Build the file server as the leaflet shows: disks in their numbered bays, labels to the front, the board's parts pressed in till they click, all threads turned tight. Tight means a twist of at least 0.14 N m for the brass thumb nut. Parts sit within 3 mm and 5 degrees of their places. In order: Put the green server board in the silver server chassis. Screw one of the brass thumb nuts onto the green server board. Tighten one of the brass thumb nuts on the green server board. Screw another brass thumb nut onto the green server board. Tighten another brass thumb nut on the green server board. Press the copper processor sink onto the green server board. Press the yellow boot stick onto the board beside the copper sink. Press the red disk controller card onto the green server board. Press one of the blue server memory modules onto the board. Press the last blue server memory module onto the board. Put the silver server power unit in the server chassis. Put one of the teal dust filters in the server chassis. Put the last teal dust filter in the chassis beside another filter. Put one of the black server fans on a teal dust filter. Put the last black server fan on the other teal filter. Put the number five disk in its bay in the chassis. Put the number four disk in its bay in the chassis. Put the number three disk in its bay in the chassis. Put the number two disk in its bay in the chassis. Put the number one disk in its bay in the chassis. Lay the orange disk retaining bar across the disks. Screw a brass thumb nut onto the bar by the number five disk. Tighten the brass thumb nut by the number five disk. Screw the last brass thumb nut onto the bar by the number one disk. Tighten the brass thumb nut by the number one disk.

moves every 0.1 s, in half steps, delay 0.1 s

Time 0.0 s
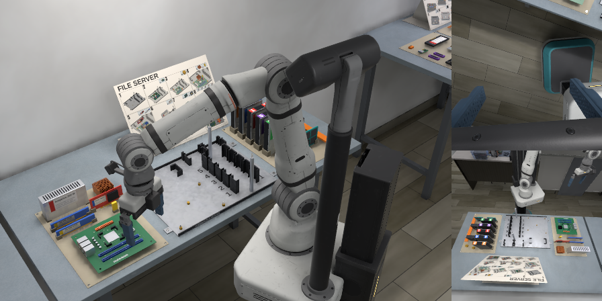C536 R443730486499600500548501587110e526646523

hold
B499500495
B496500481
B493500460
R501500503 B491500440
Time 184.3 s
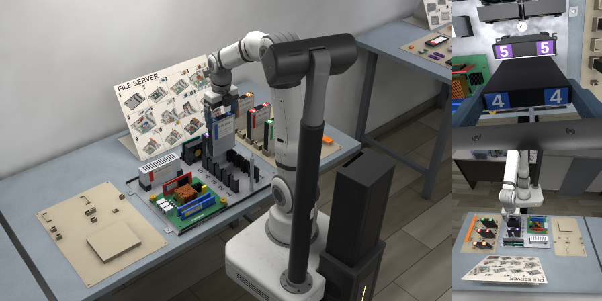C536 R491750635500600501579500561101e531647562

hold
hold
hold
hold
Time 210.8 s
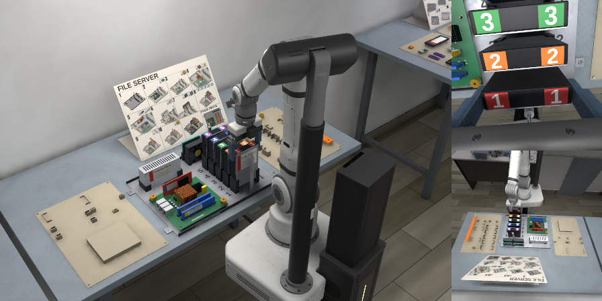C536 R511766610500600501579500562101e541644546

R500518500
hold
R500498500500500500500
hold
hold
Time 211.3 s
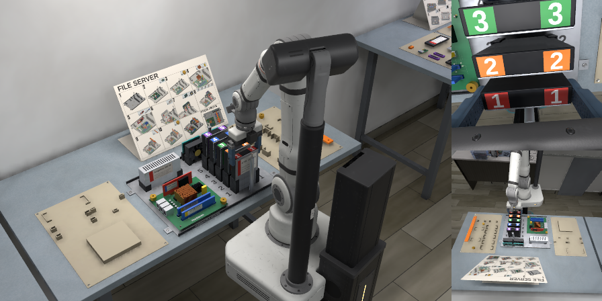C536 R510769610499600501579500562101e539644550

hold
hold
R500500500500500500510
hold
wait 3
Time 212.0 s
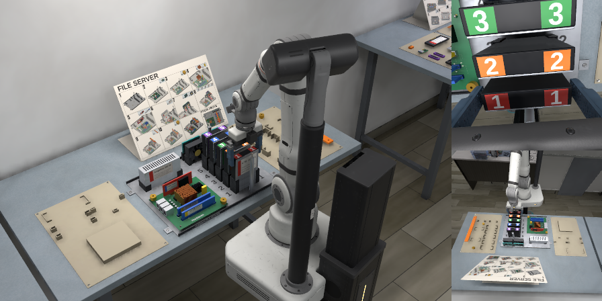C536 R510769610499600501579500562110e539644550

hold
R503488499
R503466499
R510452514
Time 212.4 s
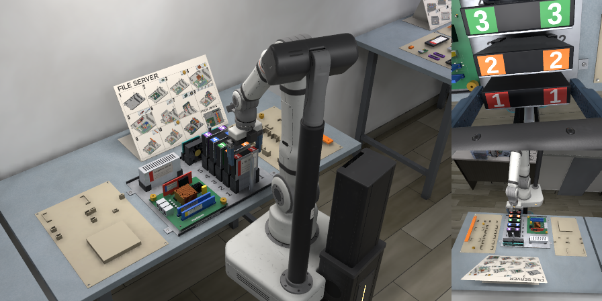C536 R511768610499600501579500562110e539644549

R527452540
R544468567
R558490582
R562502587501500498460
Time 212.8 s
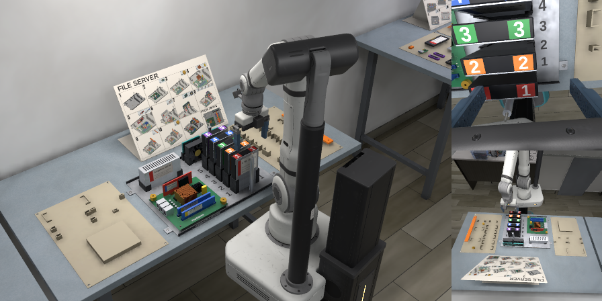C536 R518759620499600501579500562110e541644548

R564508590501500498460
R564510590501500498460
R564514590501500498460
R564518590500500500460
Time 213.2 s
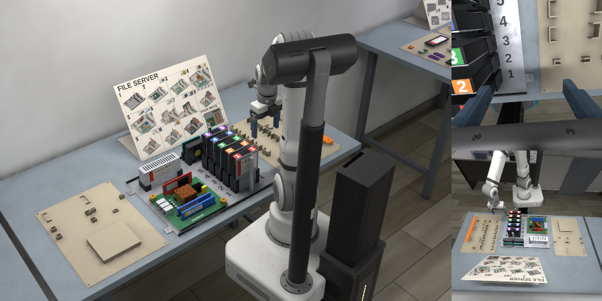C536 R532761639500600500579500562088e541646562

R564520590502500501460
R564520590503500499468
R562520589
R562522589
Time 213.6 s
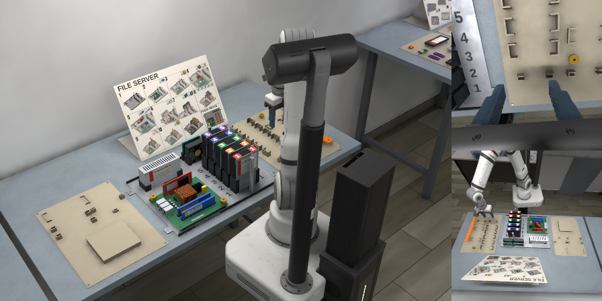C536 R546765658500600500579500562052e544652579

R562522589
R562520589
R562520589
R562520587
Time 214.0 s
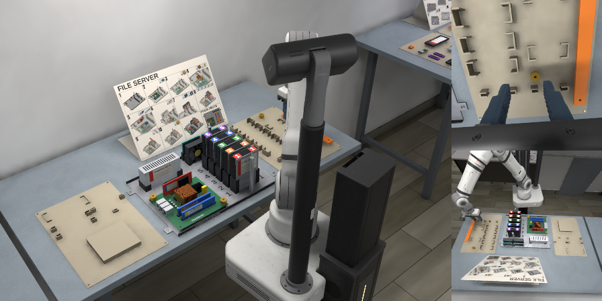C536 R559769677500600500579500562042e550661595

R561520587
R555518578
R545516563
R530510543
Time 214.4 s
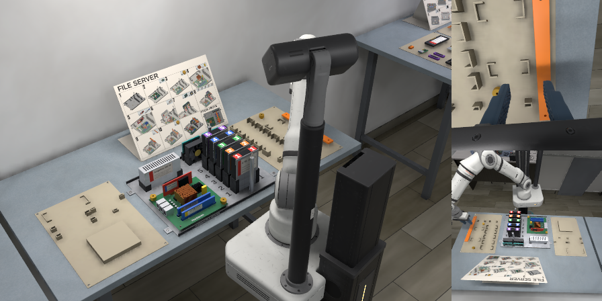C536 R572773694500600500579500562042e556674609

R519504527
R510502514
hold
hold
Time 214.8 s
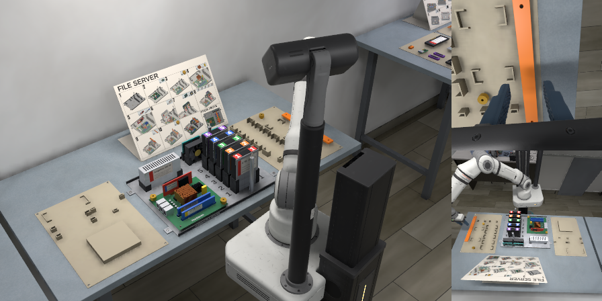C536 R576775699500600501579499562042e559680614

hold
R501516498
R503536497
R506556494
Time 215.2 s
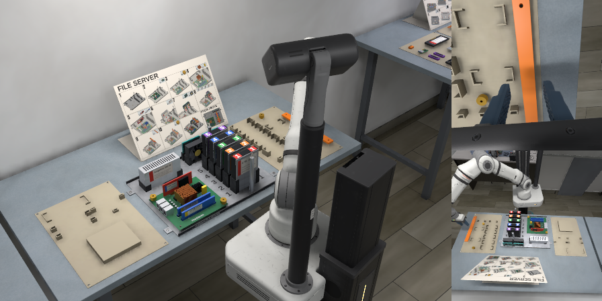C536 R576777699500600501579499562042e559680614

R507566490
R507570490
R507562492
R504548495
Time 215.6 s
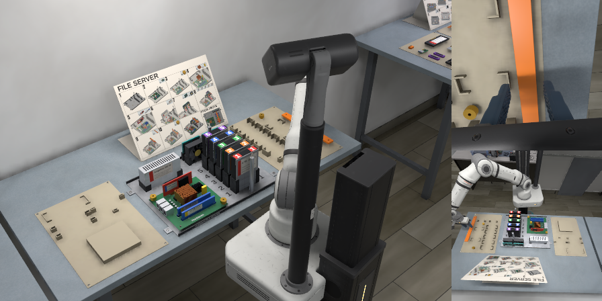C536 R577791697500600501579499562042e560684617

R503532499
R501518498
R501510498500500500460
R500502500500500500460
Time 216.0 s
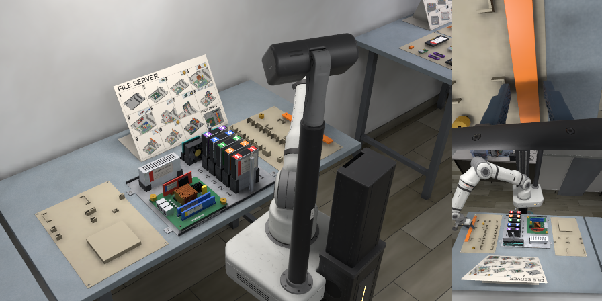C536 R578797696500600501579499562042e561687620

R500502500500500500460
R500500500500500500464
R500500500
hold
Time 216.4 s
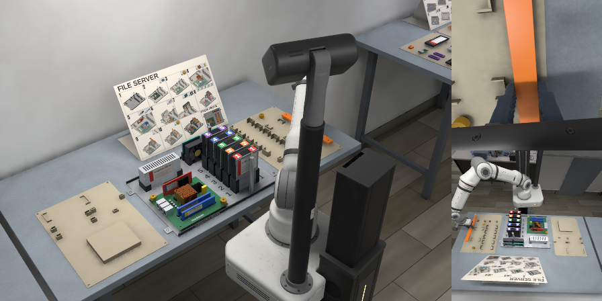C536 R578798696500600501579499562027e561688620

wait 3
R497478497
R488458490
R466450468
R442456446
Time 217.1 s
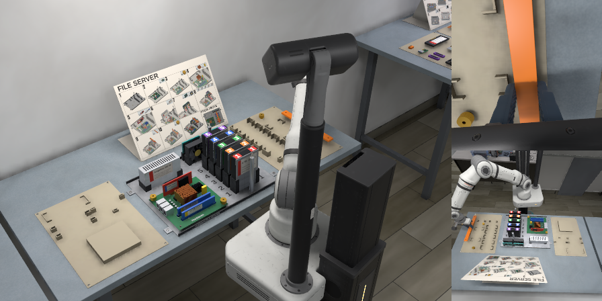C536 R577793696500600501579499562027e560685618

R428458435
R425460432
R425460432
R423460431
